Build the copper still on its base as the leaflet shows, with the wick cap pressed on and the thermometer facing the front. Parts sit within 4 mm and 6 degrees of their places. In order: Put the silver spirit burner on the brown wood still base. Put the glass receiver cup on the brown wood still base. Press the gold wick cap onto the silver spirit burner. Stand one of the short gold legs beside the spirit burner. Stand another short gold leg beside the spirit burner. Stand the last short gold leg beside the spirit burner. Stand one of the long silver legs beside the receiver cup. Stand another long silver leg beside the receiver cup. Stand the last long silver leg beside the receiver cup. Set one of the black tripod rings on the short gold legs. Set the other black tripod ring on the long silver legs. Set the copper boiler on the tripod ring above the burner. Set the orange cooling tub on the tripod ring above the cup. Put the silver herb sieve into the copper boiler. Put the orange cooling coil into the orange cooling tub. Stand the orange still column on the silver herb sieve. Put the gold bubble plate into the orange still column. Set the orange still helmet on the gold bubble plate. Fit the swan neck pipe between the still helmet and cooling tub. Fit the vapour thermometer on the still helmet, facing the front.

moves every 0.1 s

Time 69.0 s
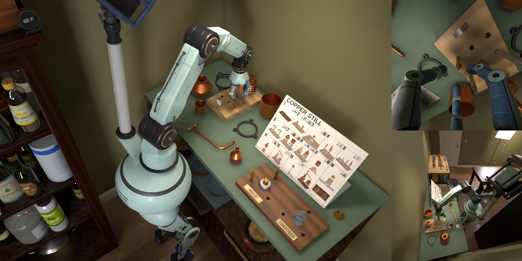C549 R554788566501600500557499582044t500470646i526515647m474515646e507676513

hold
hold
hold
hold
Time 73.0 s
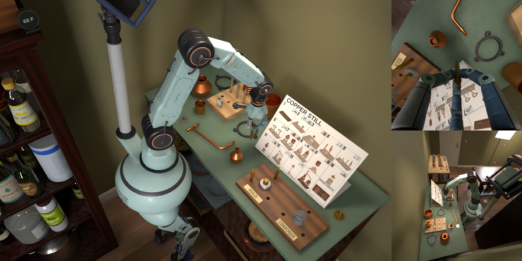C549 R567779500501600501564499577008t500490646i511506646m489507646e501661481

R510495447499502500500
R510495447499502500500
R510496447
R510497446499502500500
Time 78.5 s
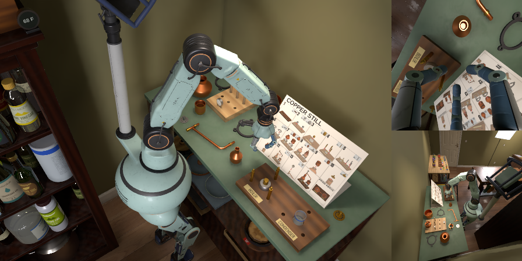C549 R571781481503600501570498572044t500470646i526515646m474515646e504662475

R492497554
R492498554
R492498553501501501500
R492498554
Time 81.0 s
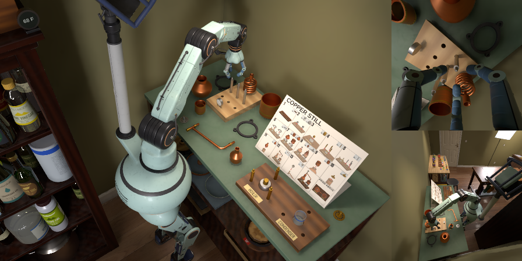C549 R551781599501600500571499571044t500470646i526515646m474515646e506689530

hold
hold
R500514499t500505500i496498500m504498500
R501527499
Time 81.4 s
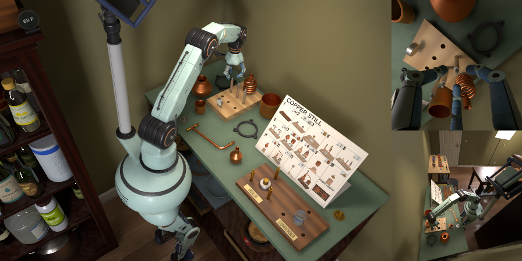C549 R550786599501600500571499571040t500473646i525514646m475514646e507689530

R501529499t500505500i496498500
R500522500t500505500i496498500m504498500
R500513500t500505500i496498500
R500504500t500505500i496498500m503498500
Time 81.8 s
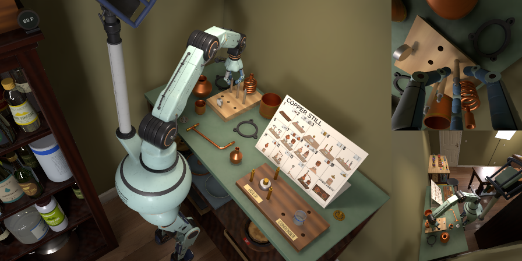C549 R551794599501600500571499571029t500479646i520511646m479512646e508693532

R500500500t500505500i496498500m504498500
Rt500505500i496498500
Rt500505500i496498500m504498500
Rt500505500i496497500m504498500
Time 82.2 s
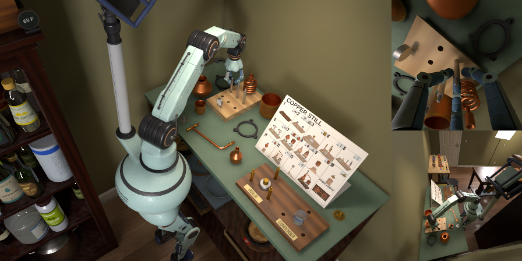C549 R551794599501600500571499571018t500485647i515509647m483510646e508693532

Rt500505500i496497500m504498500
Rt500505500i496497500m504498500
Rt500505500i495498500m504498500
Rt500500499i499500500m504497500
Rt500504498i495497497m504497498
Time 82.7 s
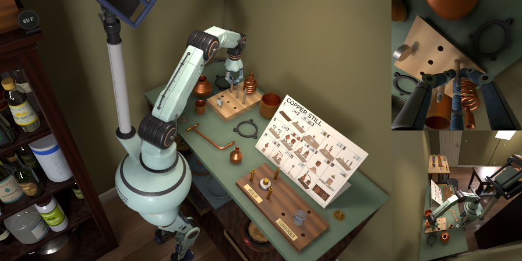C549 R551794599501600500571499571011t500489647i512507648m487508647e508693532

Rt500509495i488493492m511493493
Rt500514493i483490489m515491490
Rt500510494i487493492m512493492
R500498500t500510495
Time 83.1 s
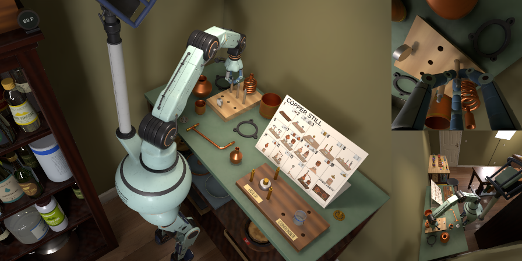C549 R551794599501600500571499571008t500491646i511506646m488507646e508693532

R500492500
R500483500m512493493
R500473500
R500465499t500511494i486492491m514493492
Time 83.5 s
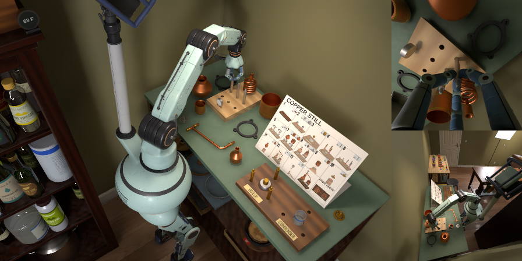C549 R551787599501600500571499571008t500491646i511506646m488507646e507690531

R500457497t500512493i484490490m516492491
R501451494t500513493i482489489m517490490
R503449487t500513492m517490489
R504452480
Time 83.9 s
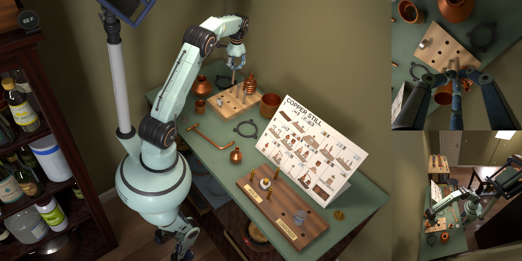C549 R551767596501600500571499571007t500491646i511506646m488507646e504683525

R506458471
R508465463
R510476455
R511486451
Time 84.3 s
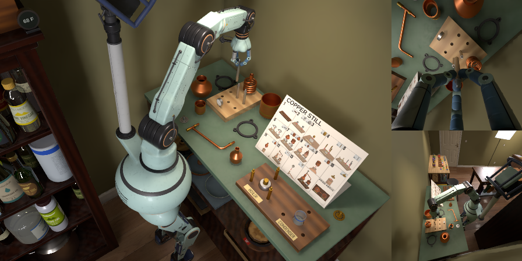C549 R555752580501600501571499571007t500491646i511506646m488507646e502672512

R511495449
R511501448
R512506448
R512508449
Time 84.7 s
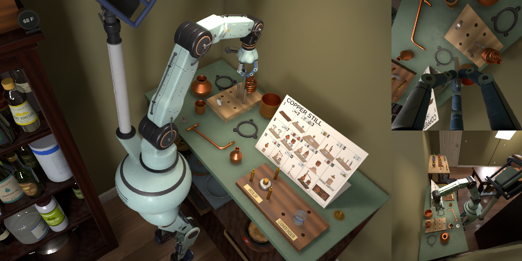C549 R560752558501600501571499571007t500491646i511506646m488507646e499665500

R511509448
R510509449
R511509449
R511509449
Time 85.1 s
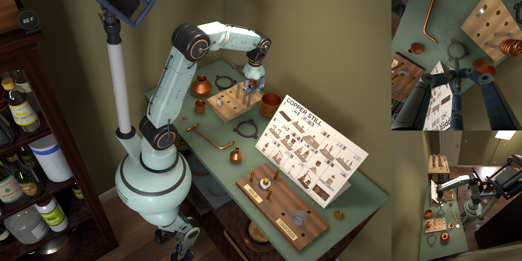C549 R565756535501600501570499571007t500491646i511506646m488507646e497661490

R511509449
R511509449
R512510448
R511510448
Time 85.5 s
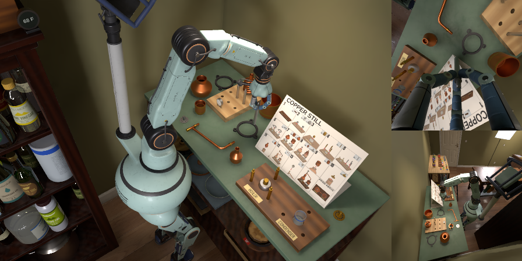C549 R571760512501600500570499571007t500491645i511506646m488507646e497660483

R511509449
R511509449
R512509449
R511509449
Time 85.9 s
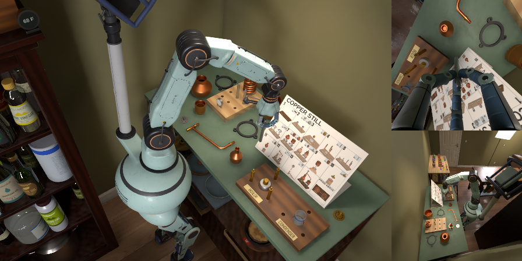C549 R576764490501600500570499571007t500491645i511506646m488507646e500660478

R511510448499499500500
R512510449
R512509449
R511509449
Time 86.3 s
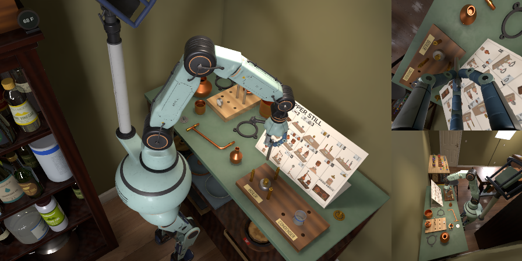C549 R581769467500600500570500572007t500491645i511506646m488507646e506662471

R511509449
R512510449
R512510449
R512511449t500513494i481490488m518491489
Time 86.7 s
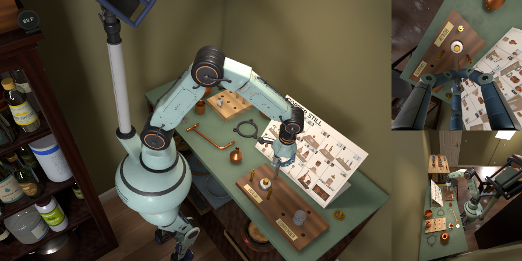C549 R586773445500600500570500572007t500491645i511506646m488507646e513666463

R511512449
R511514451
R510514456
R509515462
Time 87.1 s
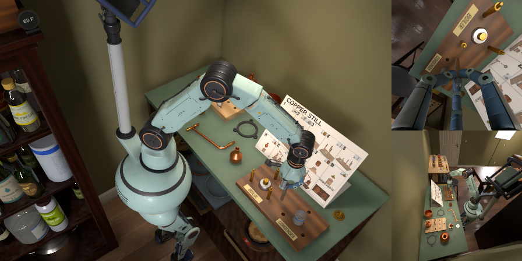C549 R591779424500600500570500572007t500491646i511506646m488507646e521673453

R506515473
R504515484
R502509493
hold
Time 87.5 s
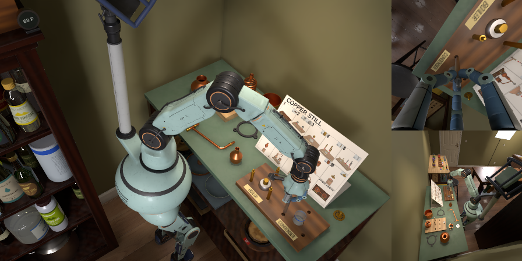C549 R593785415500600499570500572007t500491646i511506646m488507646e525677448

R500499500
hold
hold
R499500499
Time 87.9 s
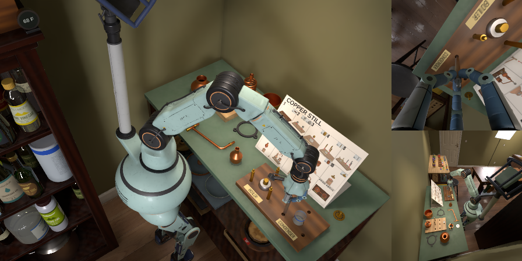C549 R593785415501600499570500572007t500491646i511506646m488507646e525677448

R497502498501500500500
R498503498
R499504499
R500504500
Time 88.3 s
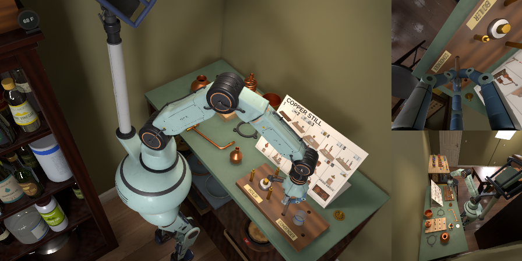C549 R592787414501600500570500572007t500491646i511506646m488507646e525678447

R500505501
R500505501
R500505500
R500505500
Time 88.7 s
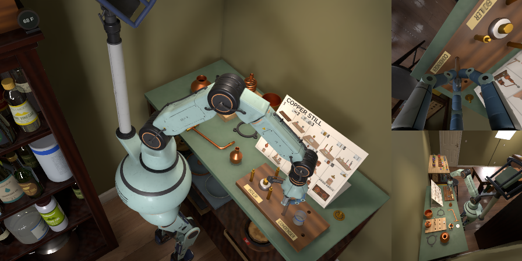C549 R592789415500600500570500572007t500491646i511506646m488507646e526679447

R500504500
R500504500
R499504500
R499505500
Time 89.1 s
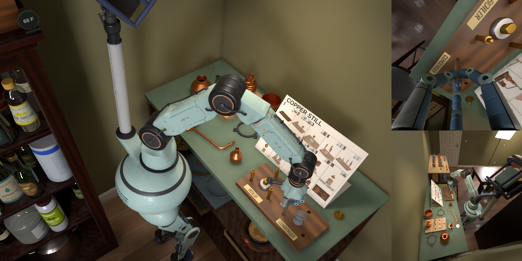C549 R592791415500600500570500572007t500491646i511506646m488507646e527679446

R500505500
R501504500
R500504500
hold
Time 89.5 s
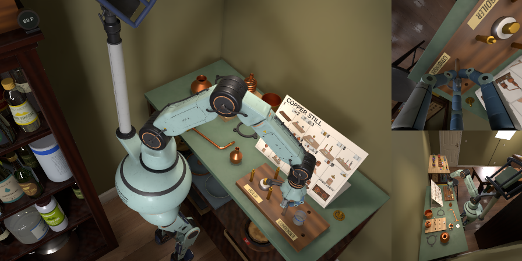C549 R592793415501600500570500572007t500491646i511506646m488507646e528680446

hold
Rt500510494i486492491m514493492
Rt500503499i495497498m505497498
R500499500t500499500i501500500m499500500
R500497500t500497500i503501500m497502500
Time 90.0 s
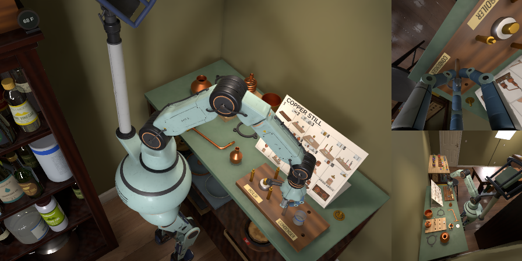C549 R592793415500600500570500572011t500489647i513507647m487508646e528680446

R500491500t500495500i504502500m496502500
R500482500t500481499i514509499m485509499
R500472502t500482500i512508500m486508500
R499468507m492505500
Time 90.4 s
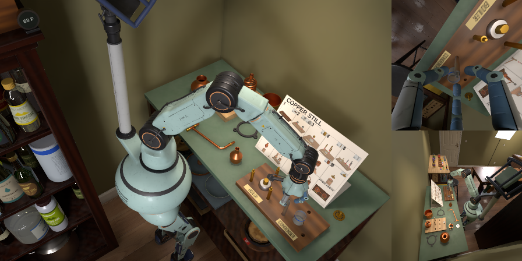C549 R592784415501600500570500571041t500472646i524514646m474515646e525677447

R496473523m498501500
R492482540m501499500
R491489551m501499501
R490493553
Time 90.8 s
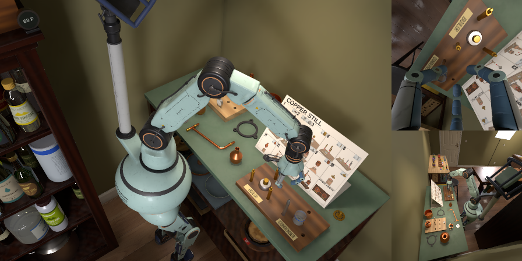C549 R588776433501600499570500572044t500470646i526515647m474515646e518670456

R490497552
R491498551
R491499552
R490500553
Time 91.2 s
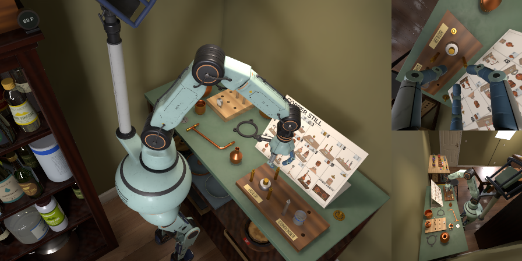C549 R584776456501600499570500572044t500470646i526515647m474515647e512665466

R490500553
R491500552
R491500552
R491500552
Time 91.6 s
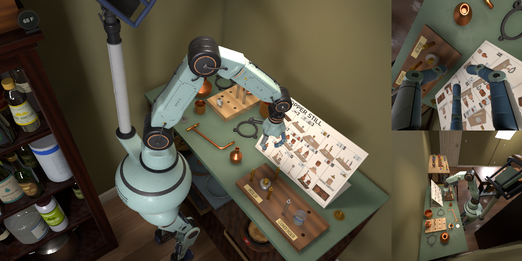C549 R580776476501600499570500571044t500470646i526515647m474515647e508663474

R490499552
R490500553
R490500552501501500500
R491500552
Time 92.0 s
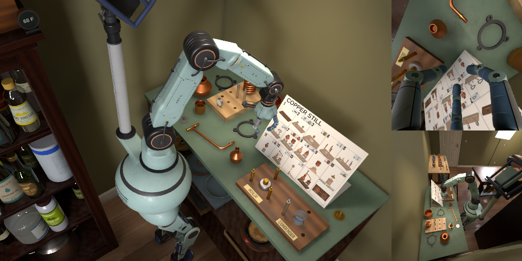C549 R575775502501600500570499571044t500470646i526515647m474515647e506663482

R491500553
R491500553
R491500552
R490500552
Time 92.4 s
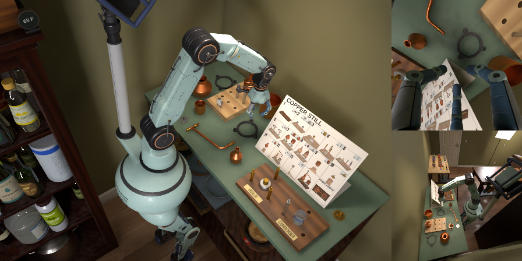C549 R571775525501600500571499571044t500470646i526515647m474515647e505665490

R490500552
R491500552
R491500552
R491500552
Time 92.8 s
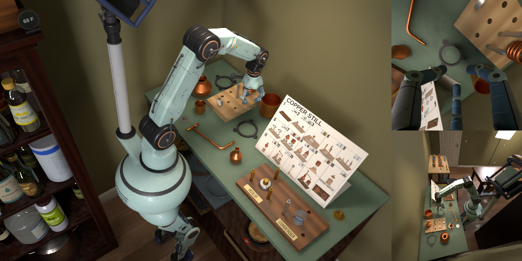C549 R566775548501600500571499571044t500470646i526515647m474515647e506668500

R491501552500500500500
R490502552
R491503552
R491504551
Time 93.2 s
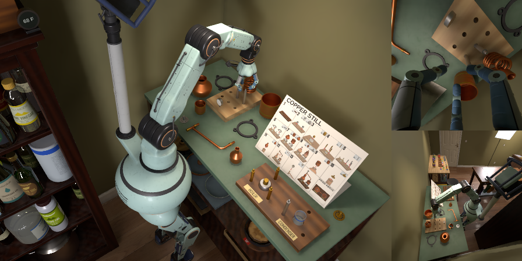C549 R562776571501600499571500571044t500470646i526515647m474515647e508675512

R491506546
R492508539
R495511530
R497512519
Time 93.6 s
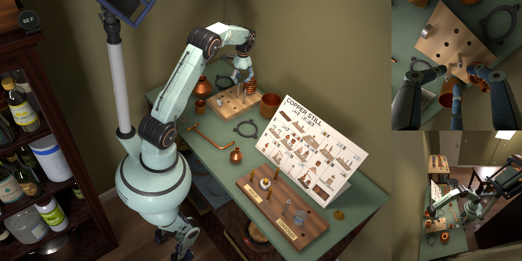C549 R559779585501600499571500571044t500470646i526515647m474515647e509683522

R498508509
hold
hold
hold
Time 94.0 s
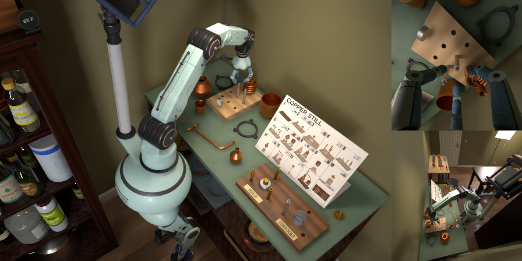C549 R558781587501600500571499571044t500470646i526515647m474515647e509685524

R501514500t500505500i496497500m505497500
R501528500
R501530500t500505500i496497500m505497500
R501523500t500505500i496498500m505497500
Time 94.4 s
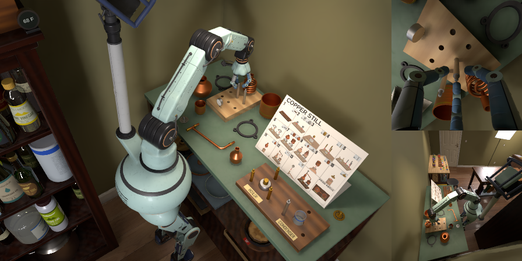C549 R559792588501600500571500571033t500475646i522512647m479512647e511688526

R500513499t500505500i496498500m505497500
Rt500505500i496498500m505497500
Rt500505500i496498500m505497500
Rt500505500i496498500m505497500
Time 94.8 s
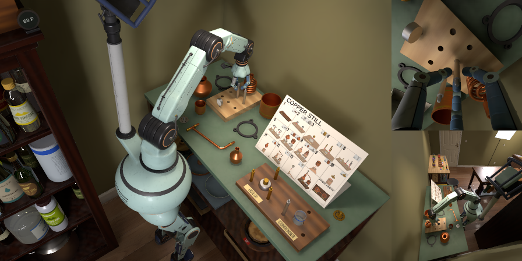C549 R559794587501600500571499571021t500482646i518510647m485509647e512689526

Rt500505500i496498500m505497499
Rt500505500i496497500m505497499
Rt500505500i496497500m505497500
Rt500505500i495497500
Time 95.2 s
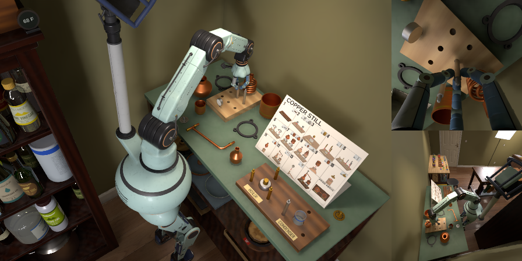C549 R559794587501600500571499571011t500487647i514508647m490506647e512689526

Rt500502499i496498498m503498498
Rt500507496i489494494m510494493
Rt500513492i483490489m517490488
Rt500515492i482489488m519490487
Rt500514492m518490488
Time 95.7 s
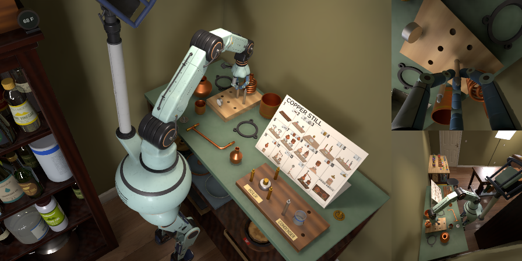C549 R559794587501600500571499571008t500488646i512507646m491505646e512689526

hold
R500498500
R500491500
R500483500
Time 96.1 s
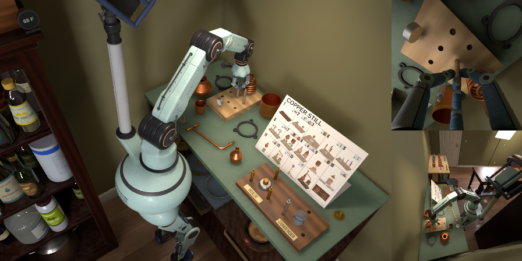C549 R559792587501600500571499571008t500488646i512507646m491505646e511689526

R500473500
R500464500
R501455497
R502449493
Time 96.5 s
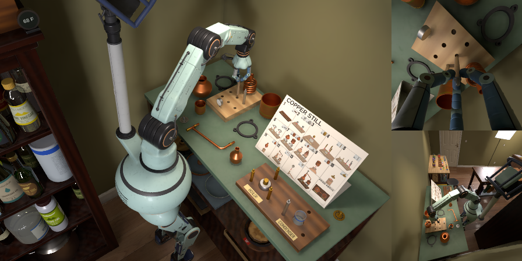C549 R559778587501600500571499571008t500488646i512507646m491505646e509683522

R504448487
R507451480
R511459470
R513467462
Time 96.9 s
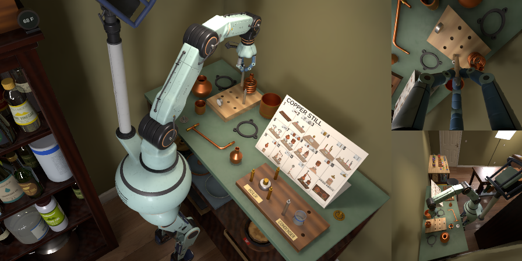C549 R562757578501600501571499571008t500488646i512507646m491505646e506675513

R516478455
R517488451
R518497449
R518503449
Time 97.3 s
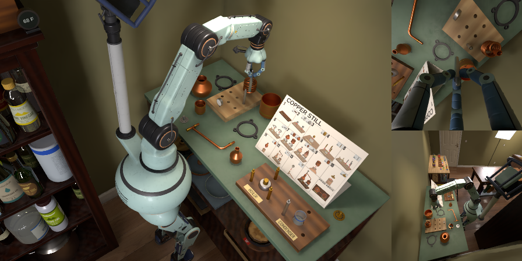C549 R570751557501600501571499571008t500488646i512507646m491505646e505668502

R517507450
R517509450
R518510449
R518510450
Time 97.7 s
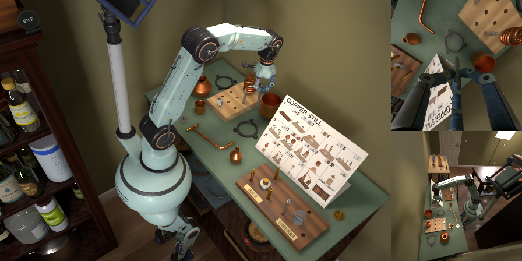C549 R577755535501600500571499571008t500488646i512507646m491505646e505665493

R518510450
R518510450
R517510450
R517510450
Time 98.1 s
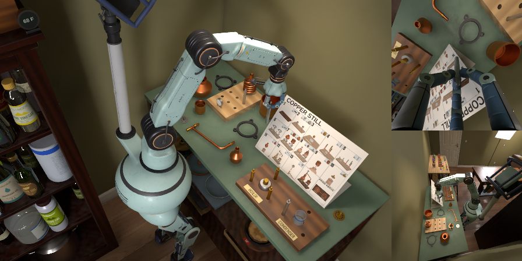C549 R586759513501600500571499571008t500488646i512507646m491505646e508665486

R517510450
R518510450
R518510449
R517510450
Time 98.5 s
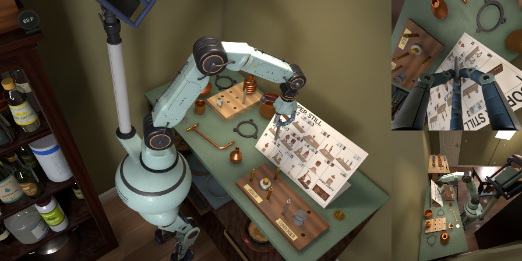C549 R594764491501600500571499571008t500488646i512507646m491505646e514667479

R517510450
R518510450499499500500
R518510449
R518510449
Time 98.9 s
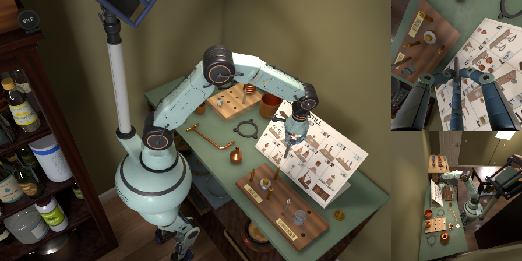C549 R601768469500600500570500572008t500488646i512507646m491505646e521671471

R518510450
R517510450
R517511450
R518511451
